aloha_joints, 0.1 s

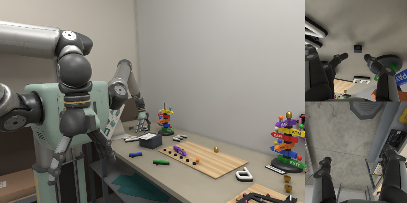R joints -38 142 60 118 -76 37 74, 443 -195 270, 0 0 -100, 0 100 0, 126, tips 0 -75 145, 23 74 147, 0 74 147, -23 74 147. L joints 41 138 -135 87 8 43 -23, -141 714 56, 25 1 -97, -6 100 0, 40, tips 0 30 145, 23 -99 132, 0 -28 147, -23 -102 129. Torso joints 723. Base. Camera 880 -448 485, -63 77 -13, 78 63 -4
[0.723, 2.410, -2.354, 1.525, 0.141, 0.757, -0.395, 0.32, 0.000, 0.030, 0.145, 0.023, -0.099, 0.132, 0.000, -0.028, 0.147, -0.023, -0.102, 0.129, -0.658, 2.478, 1.056, 2.066, -1.331, 0.652, 1.296, 1.00, 0.000, -0.075, 0.145, 0.023, 0.074, 0.147, 0.000, 0.074, 0.147, -0.023, 0.074, 0.147, 0.723, 0.000, 0.000, 0.000]

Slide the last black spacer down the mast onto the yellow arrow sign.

[0.718, 2.414, -2.350, 1.526, 0.142, 0.762, -0.393, 0.32, 0.000, 0.030, 0.145, 0.023, -0.103, 0.128, 0.000, -0.028, 0.147, -0.023, -0.102, 0.129, -0.654, 2.479, 1.057, 2.062, -1.336, 0.658, 1.291, 1.00, 0.000, -0.075, 0.145, 0.023, 0.074, 0.147, 0.000, 0.074, 0.147, -0.023, 0.074, 0.147, 0.718, 0.000, 0.000, 0.000]
